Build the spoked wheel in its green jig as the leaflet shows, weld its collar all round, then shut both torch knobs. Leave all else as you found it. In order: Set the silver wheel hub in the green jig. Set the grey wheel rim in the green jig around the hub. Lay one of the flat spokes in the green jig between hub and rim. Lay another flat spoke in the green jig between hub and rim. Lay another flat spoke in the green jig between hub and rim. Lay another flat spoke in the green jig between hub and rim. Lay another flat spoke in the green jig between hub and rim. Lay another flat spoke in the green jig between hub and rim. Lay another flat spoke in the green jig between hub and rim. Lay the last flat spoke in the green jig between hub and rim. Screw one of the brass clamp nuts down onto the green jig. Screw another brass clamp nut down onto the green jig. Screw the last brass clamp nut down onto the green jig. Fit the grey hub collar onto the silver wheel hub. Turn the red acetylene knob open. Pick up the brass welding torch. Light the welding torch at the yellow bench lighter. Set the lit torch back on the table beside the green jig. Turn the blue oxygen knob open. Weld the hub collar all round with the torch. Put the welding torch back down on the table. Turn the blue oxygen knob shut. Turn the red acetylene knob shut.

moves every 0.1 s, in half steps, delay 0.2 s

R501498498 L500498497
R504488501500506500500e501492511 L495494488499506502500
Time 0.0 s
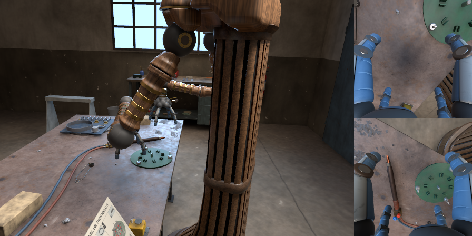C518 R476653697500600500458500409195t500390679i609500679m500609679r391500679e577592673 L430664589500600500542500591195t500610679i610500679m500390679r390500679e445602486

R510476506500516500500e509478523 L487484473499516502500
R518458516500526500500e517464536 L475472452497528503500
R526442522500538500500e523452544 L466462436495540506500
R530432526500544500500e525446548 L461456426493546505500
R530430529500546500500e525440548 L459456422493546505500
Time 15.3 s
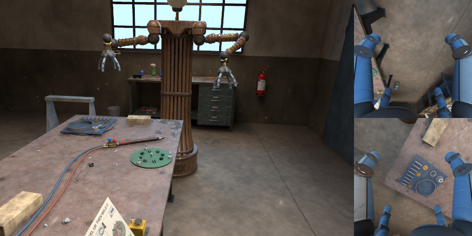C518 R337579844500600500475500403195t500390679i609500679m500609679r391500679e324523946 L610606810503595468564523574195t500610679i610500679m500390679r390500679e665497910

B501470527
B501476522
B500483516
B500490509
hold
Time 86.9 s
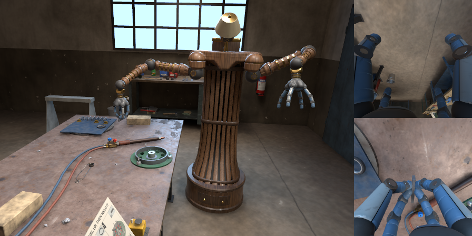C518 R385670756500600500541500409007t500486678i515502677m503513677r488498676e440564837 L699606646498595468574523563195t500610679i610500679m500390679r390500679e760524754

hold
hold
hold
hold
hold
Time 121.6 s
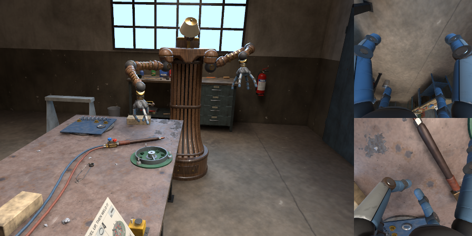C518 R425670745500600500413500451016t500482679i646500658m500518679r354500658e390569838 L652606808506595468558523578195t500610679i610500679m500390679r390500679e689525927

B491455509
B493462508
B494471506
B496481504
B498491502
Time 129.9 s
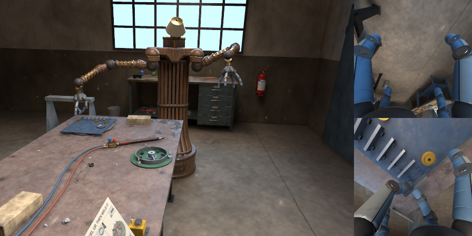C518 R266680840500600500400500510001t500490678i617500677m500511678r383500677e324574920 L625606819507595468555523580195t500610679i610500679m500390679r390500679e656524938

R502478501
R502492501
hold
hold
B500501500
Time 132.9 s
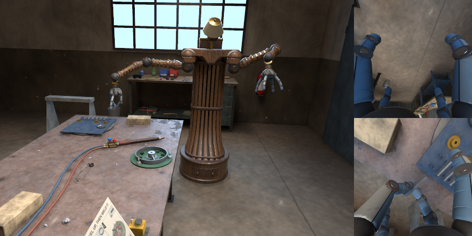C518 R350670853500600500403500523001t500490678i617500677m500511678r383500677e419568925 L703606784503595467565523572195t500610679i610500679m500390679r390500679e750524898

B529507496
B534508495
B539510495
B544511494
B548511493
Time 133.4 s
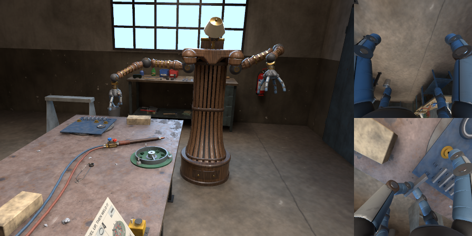C518 R352670842500600500403500525001t500490678i617500677m500511678r383500677e421568914 L704606768502595468566523571195t500610679i610500679m500390679r390500679e752525881

B551512492
B554513492
B556513492
B558513492
B559514492
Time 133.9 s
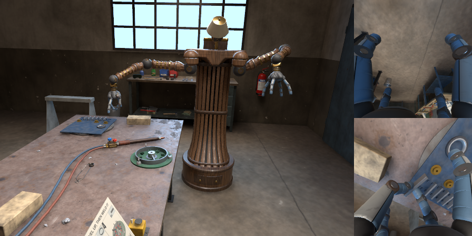C518 R354670822500600500404500527001t500490678i617500677m500511678r383500677e426568891 L704606737501595468568523569195t500610679i610500679m500390679r390500679e756524849

Rt500524483i499500500m500464470r501500500 B559514492
B559514491
B558513491
B556513492
B553513493
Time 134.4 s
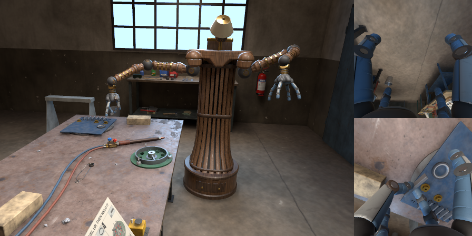C518 R357670796500600500405500530001t500490678i616500677m500511678r384500677e430568863 L704606701500595468570523567195t500610679i610500679m500390679r390500679e759524811

B550512493
B547511493
B543510494
B539509494
B534508495
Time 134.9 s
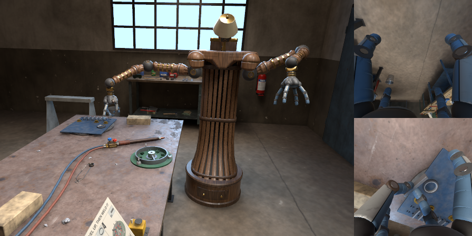C518 R358670774500600500406500533001t500490678i616500677m500511678r384500677e434568839 L702606668499595468572523565195t500610679i610500679m500390679r390500679e760524777

B528507496
B522506497
B517504497
B511502498
hold
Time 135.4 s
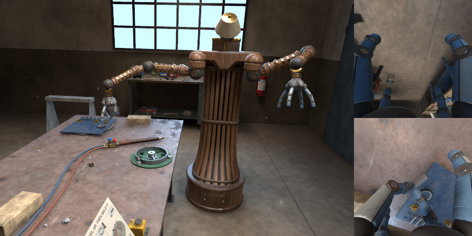C518 R358670760500600500406500535001t500490678i616500677m500511678r384500677e435568824 L701606648499595468574523564195t500610679i610500679m500390679r390500679e761524757

hold
hold
hold
hold
hold
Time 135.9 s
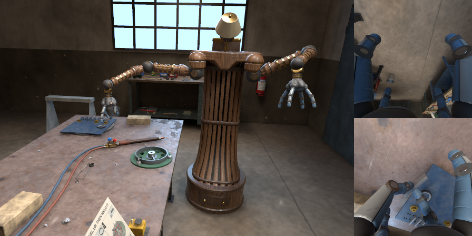C518 R358670759500600500406500535001t500490678i616500677m500511678r384500677e435568822 L700606646499595468574523564195t500610679i610500679m500390679r390500679e761524753

hold
hold
hold
R516498485
R531500464
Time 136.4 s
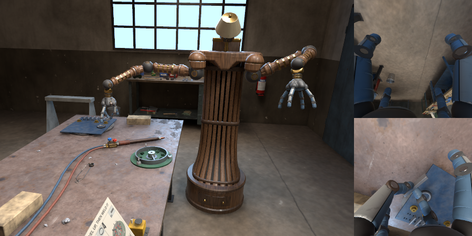C518 R358670758500600500406500535001t500490678i616500677m500511678r384500677e435568822 L700606645499595468574523564195t500610679i610500679m500390679r390500679e761524753

R551500438500502500500
R567502420e494486471
R577504408500502500500e493484462
R580504405500504500500e493490457
R579504402e492496451
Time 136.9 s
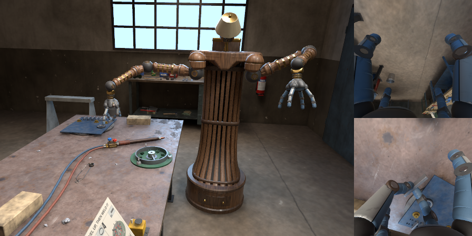C518 R368671745500600500407500536001t500490678i616500677m500511678r384500677e435566818 L700606646499595468574523564195t500610679i610500679m500390679r390500679e761524753

R581506403500502500500e493496447
R581506403500502500500e494498442
R581506403498502499500e495498435
R579504402498504499500
R579504402
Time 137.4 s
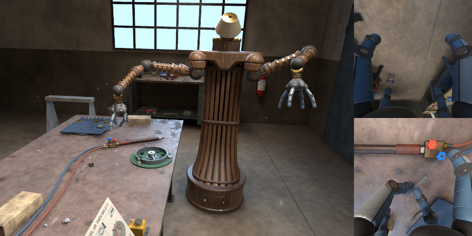C518 R389673717500600501408499539001t500490678i616500677m500511678r384500677e433564804 L700606646499595468574523564195t500610679i610500679m500390679r390500679e761524753

R581504403e501506422
R581506403498502499500e505504417
R582504402499504502500
R581504403
R581504403498502499500e516518408
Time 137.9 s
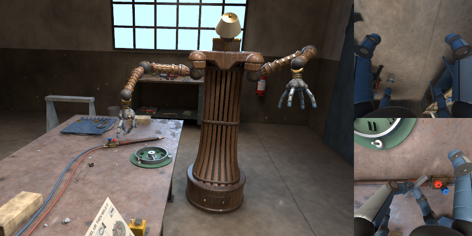C518 R411676689500600500409500541001t500490678i616500677m500511678r384500677e432565783 L700606646499595468574523564195t500610679i610500679m500390679r390500679e761524753

R579506402498502499500e523514403
R579506402499502502500e528516400
R581506403499504502500e533520404
R579504402e538522404
R577506405498502499500e545520402
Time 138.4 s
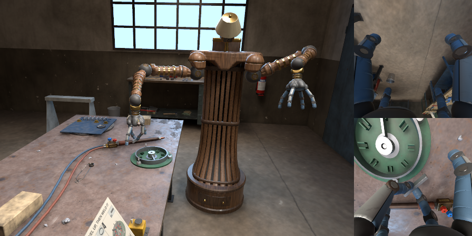C518 R432678661500600501410500544001t500490678i616500677m500511678r384500677e437569758 L700606646499595468574523564195t500610679i610500679m500390679r390500679e761524753

R569510417
R558520433499502502500
R533532462
R509538489
R497532503
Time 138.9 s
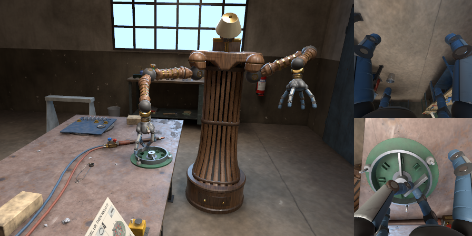C518 R453683635500600501411500546001t500490678i616500677m500511678r384500677e449576732 L701606645499595468574523564195t500610679i610500679m500390679r390500679e761524754

R499522504
R500510503
hold
hold
hold
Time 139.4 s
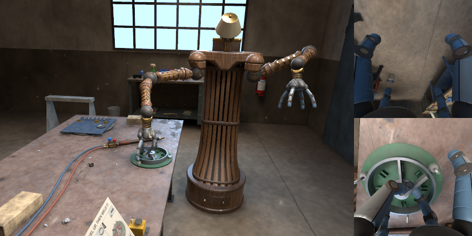C518 R453690635500600500411500546001t500490678i616500677m500511678r384500677e450580732 L700606646499595468574523564195t500610679i610500679m500390679r390500679e761524754

hold
hold
R497498503
R496498505
hold
hold
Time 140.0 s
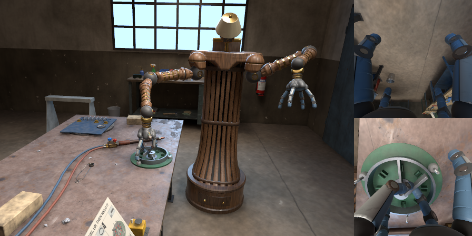C518 R452690635500600500411500546001t500490678i616500677m500511678r384500677e449580732 L700606646499595468574523564195t500610679i610500679m500390679r390500679e761524754

hold
R500510500500502500500e509508487
R500522500500504500500e512512484
R500528500
R500526500
R500524503
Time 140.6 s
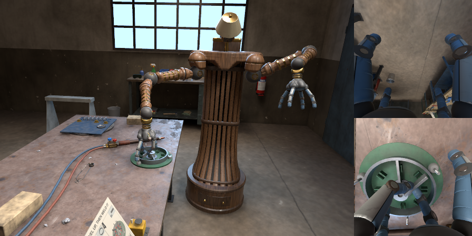C518 R452692635500600501412500548001t500490678i616500677m500511678r384500677e450581731 L700606646499595468574523564195t500610679i610500679m500390679r390500679e761524754

R500522503 L500498503
R502518501
R500516503
R500510503
hold
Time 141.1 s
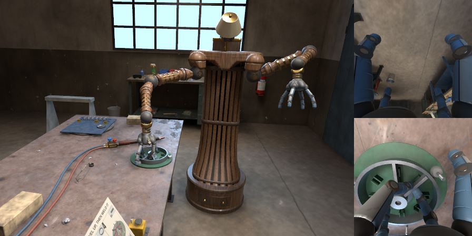C518 R452700635500600501412500548001t500490678i616500677m500511678r384500677e451586730 L700606646499595468574523564195t500610679i610500679m500390679r390500679e761524754

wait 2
Rt500512493m500480487
Rt500499500m500499500
Rm500501500
Rt500499500m500501500
Rt500499499m500502499
Rt500498499m500502499
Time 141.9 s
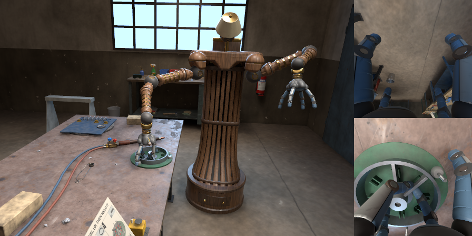C518 R452700635500600500412500548005t500488679i616500677m500512679r384500677e451587730 L701606645499595468574523564195t500610679i610500679m500390679r390500679e761524753

Rt500496499m500504499
Rt500497500m500503500
Ri513500494r487500494
Rt500499501i517500491r483500491
Rt500499501i517500490m500501501r483500490
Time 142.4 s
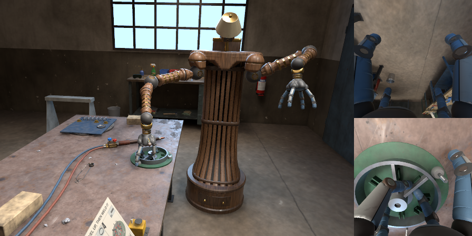C518 R452701635500600500412500548012t500484678i616500677m500516678r384500677e451587730 L700606646499595468574523564195t500610679i610500679m500390679r390500679e761524754

Ri515500489r486500492
Ri511500492r485500491
Rr483499489
Rr480499486
R503488505r477499484
